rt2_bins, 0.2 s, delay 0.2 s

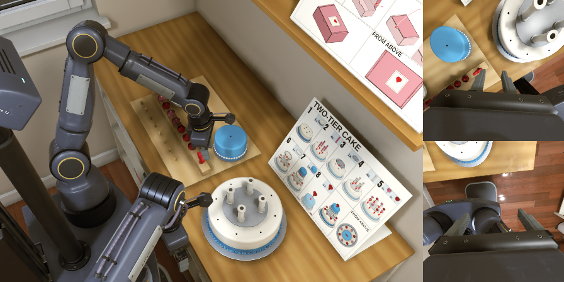R 200 -200 333, 0 0 -100, 0 -100 0, 110. L 445 99 188, 10 -9 -99, -62 -78 1, 36. Base. Camera 95 -614 1238, 28 55 -78, 88 -47 -1

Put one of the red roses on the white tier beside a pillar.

0 128 128 128 128 128 128 0 128 161 110 125 123 121 172 128 128 128
